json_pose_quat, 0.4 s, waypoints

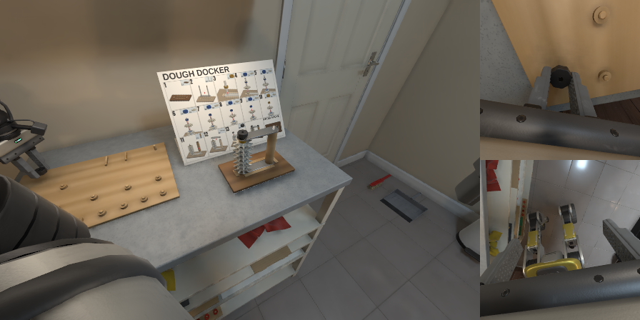R 319 -121 288, 0 0 -100, 0 -100 0, 110. L 85 761 46, 0 1 -100, -83 -55 0, 25. Base. Head 35 40. Camera 109 49 413, 63 44 -64, 57 -82 0
{"right": {"position": [0.319, -0.121, 0.288], "rotation": [0.000, 1.000, 0.000, 0.000], "gripper": 0.110}, "left": {"position": [0.085, 0.761, 0.046], "rotation": [0.002, -0.881, 0.473, 0.003], "gripper": 0.025}, "base": [0.000, 0.000, 0.000], "head": [0.612, 0.697]}

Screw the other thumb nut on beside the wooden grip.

{"left": {"position": [0.193, 0.653, 0.057], "rotation": [0.001, -0.884, 0.468, -0.001], "gripper": 0.015}}
